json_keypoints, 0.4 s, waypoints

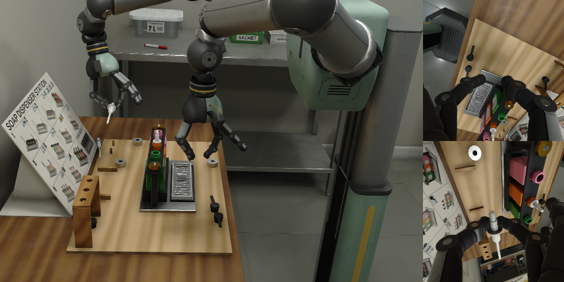R 638 -58 240, -25 24 -94, -97 2 26, 5, tips 0 -12 144, 23 78 145, 0 11 146, -23 79 145. L 396 252 251, 0 0 -100, 94 33 0, 21, tips 0 20 145, 23 -102 129, 0 -19 147, -23 -103 129. Base. Camera 455 1258 764, -8 -90 -43, -100 6 6
{"right": {"points": [667.6, -87.5, 352.1, 650.2, -58.4, 236.3, 625.8, -58.0, 242.8], "thumb": [0.0, -12.2, 144.3], "index": [23.0, 78.1, 144.8], "middle": [0.0, 10.7, 145.9], "ring": [-23.0, 78.7, 145.0]}, "left": {"points": [396.0, 252.0, 370.7, 415.9, 258.9, 250.8, 376.7, 245.3, 250.7], "thumb": [0.0, 20.3, 144.9], "index": [23.0, -102.4, 129.4], "middle": [0.0, -18.8, 146.8], "ring": [-23.0, -102.6, 129.1]}, "base": [0.0, 0.0, 0.000]}

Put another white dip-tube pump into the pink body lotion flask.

{"right": {"points": [656.7, -108.3, 391.3, 611.7, -67.4, 287.4, 598.5, -57.6, 298.9], "thumb": [0.0, -2.1, 140.0], "index": [23.0, 77.8, 145.0], "middle": [0.0, -7.4, 137.5], "ring": [-23.0, 78.3, 145.2]}, "left": {"points": [395.8, 252.1, 370.7, 415.7, 259.0, 250.8, 376.4, 245.3, 250.7], "thumb": [0.0, 20.4, 144.9], "index": [23.0, -102.7, 129.2], "middle": [0.0, -18.9, 146.8], "ring": [-23.0, -102.5, 129.2]}, "base": [0.0, 0.1, 0.000]}
